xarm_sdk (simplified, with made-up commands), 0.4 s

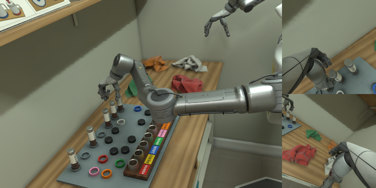R 471 -400 1101, 0 0 -100, 100 0 0, 104, tips 9 -10 133, 25 112 135, 7 113 135, -11 113 131. L 846 177 938, -1 0 -100, -99 -14 1, 44, tips 14 -21 134, 25 -81 135, 7 -81 135, -11 -44 71. Base. Camera 64 1085 1602, 48 -73 -49, -86 -49 -12
right.set_servo_cartesian([470.9, -400.1, 1101.5, -179.9, -0.1, 90.0])
right.set_gripper_position(850)
right.move_thumb(8.8, -10.0, 133.1)
right.move_index(24.9, 112.2, 134.9)
right.move_middle(6.5, 112.7, 135.3)
right.move_ring(-11.4, 113.1, 131.3)
left.set_servo_cartesian([845.7, 177.4, 938.2, 179.7, -0.1, -82.1])
left.set_gripper_position(361)
left.move_thumb(13.7, -20.7, 133.6)
left.move_index(25.3, -80.9, 135.2)
left.move_middle(6.9, -80.9, 135.1)
left.move_ring(-10.7, -43.6, 71.2)
base.move(0.0, 0.0, 0.0)

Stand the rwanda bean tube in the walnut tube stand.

right.set_servo_cartesian([470.9, -399.9, 1101.7, -179.9, -0.1, 90.0])
left.set_servo_cartesian([845.5, 178.4, 931.7, 180.0, -0.1, -82.0])
left.set_gripper_position(358)
left.move_thumb(13.5, -20.8, 133.6)
left.move_index(26.0, -80.1, 135.1)
left.move_ring(-11.3, -43.9, 70.4)
base.move(-0.1, 0.1, 0.0)
